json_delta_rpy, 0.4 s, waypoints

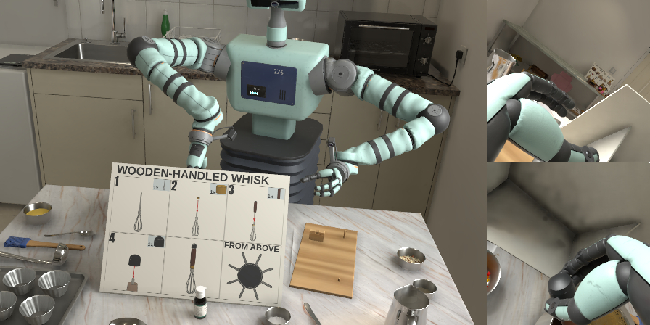R 547 -51 947, -1 0 -100, 100 3 -1, 22, tips 13 20 104, 18 55 106, 3 56 105. L 498 248 993, 71 -71 -5, -71 -71 -5, 50, tips 13 -8 104, 18 -71 105, 4 -71 105. Base. Camera 1654 442 1582, -86 -28 -42, -33 94 5

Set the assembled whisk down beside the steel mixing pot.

{"right": {"position": {"x": 0.4, "y": -0.9, "z": 0.2}, "rotation": {"roll": 0.3, "pitch": -0.2, "yaw": -0.9}, "grip": 0.57, "thumb": {"thumb_x": -1.1, "thumb_y": -10.9, "thumb_z": 0.0}, "index": {"index_x": 0.1, "index_y": 14.3, "index_z": -0.9}, "middle": {"middle_x": 0.0, "middle_y": 12.0, "middle_z": 0.1}}, "left": {"position": {"x": -0.2, "y": 0.1, "z": 0.1}, "rotation": {"roll": 0.0, "pitch": -0.1, "yaw": -0.1}, "thumb": {"thumb_x": 0.3, "thumb_y": 0.4, "thumb_z": -0.2}, "index": {"index_x": 0.0, "index_y": 0.2, "index_z": 0.4}, "middle": {"middle_x": 0.0, "middle_y": -0.2, "middle_z": 0.0}}}
